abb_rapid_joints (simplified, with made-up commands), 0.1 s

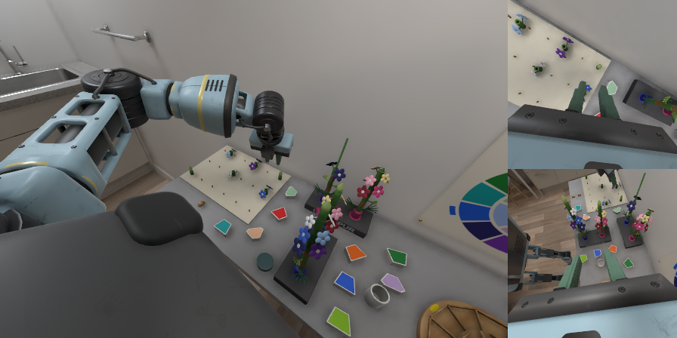R joints 113 43 -60 105 -63 80 -31, 463 -91 329, -8 67 -73, 99 12 0, 42. L joints 126 59 -104 108 -109 76 76, 557 346 139, 35 15 -93, 40 -92 0, 25. Torso joints 401. Base. Head 44 42. Camera 176 58 526, 53 52 -67, 70 -71 0
T_ROB_R: MoveAbsJ [113.2,42.9,-60.5,105.0,-62.6,80.2,-30.9], v10, fine, tool0;
T_ROB_R: g_MoveTo 41.8;
T_ROB_L: MoveAbsJ [125.9,59.1,-103.6,108.1,-109.3,76.4,75.6], v10, fine, tool0;
T_ROB_L: g_MoveTo 24.9;
Set_torso [400.5];
Set_base [0.0,0.0,0.0];
Set_head [44.4,42.2];

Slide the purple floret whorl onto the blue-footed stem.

T_ROB_R: MoveAbsJ [113.2,42.9,-60.5,105.0,-62.6,80.3,-30.9], v10, fine, tool0;
T_ROB_L: MoveAbsJ [122.9,62.5,-103.5,101.6,-108.2,69.5,61.0], v300, fine, tool0;
Set_base [-0.1,0.1,0.0];
